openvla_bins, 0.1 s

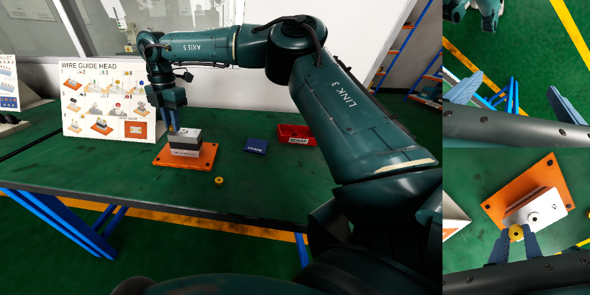R -156 -68 472, 0 80 60, 88 29 -39, 23. L -452 121 14, 0 80 60, -88 28 -38, 110. Base. Head -28 37. Camera 345, 0 -80 -60

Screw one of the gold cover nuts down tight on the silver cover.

128 128 128 127 165 156 0 128 128 128 128 128 128 255 128 128 128 128 128
